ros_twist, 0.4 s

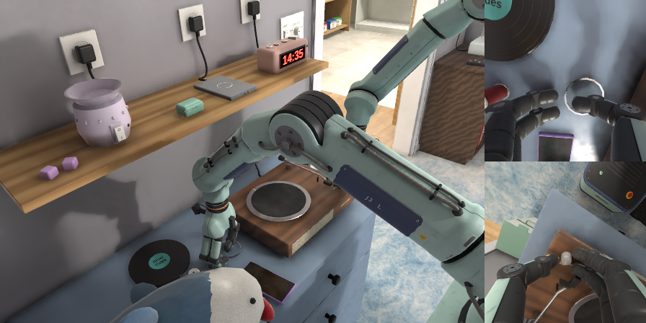R 593 -169 94, 11 5 -99, -45 89 0, 23, tips 0 -23 177, 15 22 178, -15 22 178. L 707 253 11, 0 0 -100, 30 -95 0, 20, tips 0 22 159, 15 -20 160, -15 -20 160. Camera 94 720 802, 62 -57 -53, -71 -70 -7

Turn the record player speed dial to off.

right_twist: {linear: {x: 0.000, y: -0.001, z: -0.010}, angular: {x: 0.00, y: 0.00, z: 0.00}}
right_gripper: {position: 0.009}
right_thumb: {thumb_x: 0.000, thumb_y: 0.017, thumb_z: 0.000}
right_index: {index_x: 0.000, index_y: -0.014, index_z: 0.000}
right_middle: {middle_x: 0.000, middle_y: -0.014, middle_z: 0.000}
left_twist: {linear: {x: -0.032, y: -0.015, z: 0.154}, angular: {x: 0.01, y: -0.11, z: 0.00}}
left_gripper: {position: 0.020}
left_thumb: {thumb_x: 0.000, thumb_y: 0.000, thumb_z: 0.000}
left_index: {index_x: 0.000, index_y: 0.000, index_z: 0.000}
left_middle: {middle_x: 0.000, middle_y: 0.000, middle_z: 0.000}
